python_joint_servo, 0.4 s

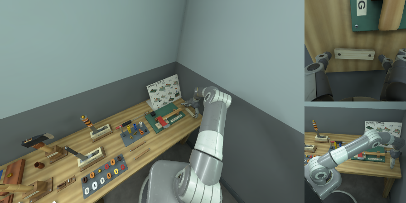R joints 21 70 12 61 -30 59 -57, 740 -182 38, 1 1 -100, 84 54 1, 144, tips 0 -85 176, 30 122 159, 0 83 178, -30 124 157. Torso joints 808. Base. Camera 20 165 917, 68 7 -73, 10 -99 0
arm.servo_j([0.375, 1.214, 0.212, 1.060, -0.521, 1.036, -0.994])
arm.gripper.move(0.144)
arm.move_thumb(0.000, -0.085, 0.176)
arm.move_index(0.030, 0.122, 0.159)
arm.move_middle(0.000, 0.083, 0.178)
arm.move_ring(-0.030, 0.124, 0.157)
torso.move(0.808)
base.move(0.000, 0.000, 0.000)

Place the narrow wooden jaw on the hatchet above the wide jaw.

arm.servo_j([0.373, 1.243, 0.210, 1.050, -0.518, 1.013, -0.985])
arm.gripper.move(0.143)
arm.move_thumb(0.000, -0.084, 0.176)
arm.move_index(0.030, 0.125, 0.157)
arm.move_middle(0.000, 0.082, 0.178)
arm.move_ring(-0.030, 0.124, 0.158)
